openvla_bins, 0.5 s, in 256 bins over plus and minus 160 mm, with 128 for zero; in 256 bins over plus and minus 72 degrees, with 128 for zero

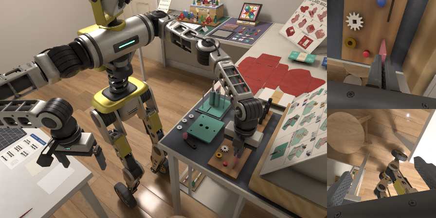R -242 169 633, 8 76 65, -99 -2 14, 110. L 269 161 747, 8 76 65, 79 35 -51, 3. Base. Camera 715, -8 -76 -65

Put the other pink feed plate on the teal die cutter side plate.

128 128 128 128 128 128 255 125 102 112 128 128 128 0 128 128 128
